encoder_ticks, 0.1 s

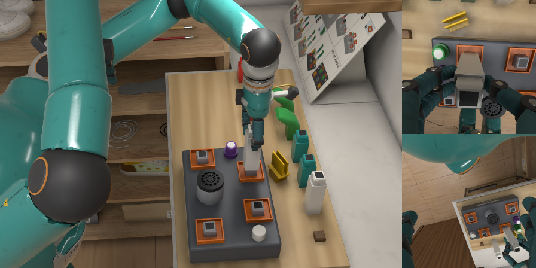R joints 153 37 -58 95 139 -106 18, 216 44 401, 0 0 -100, 0 100 0, 126, tips 0 -75 146, 12 74 147, -12 74 147. L joints 114 73 -72 102 -73 98 -21, 485 219 184, 1 1 -100, 21 -98 0, 26, tips 0 22 145, 12 -21 146, -12 -21 147. Torso joints 430. Base. Camera 495 -622 1030, -10 70 -71, 99 14 0
3793,2467,1387,3123,3632,839,2253,126,0,-75,146,12,74,147,-12,74,147,3350,2878,1225,3207,1215,3159,1803,26,0,22,145,12,-21,146,-12,-21,147,430,0,0,2048

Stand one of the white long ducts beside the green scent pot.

3793,2467,1387,3123,3632,839,2252,126,0,-75,146,12,74,147,-12,74,147,3344,2879,1224,3212,1211,3152,1805,11,0,1,137,12,-4,140,-12,-5,140,430,0,0,2048
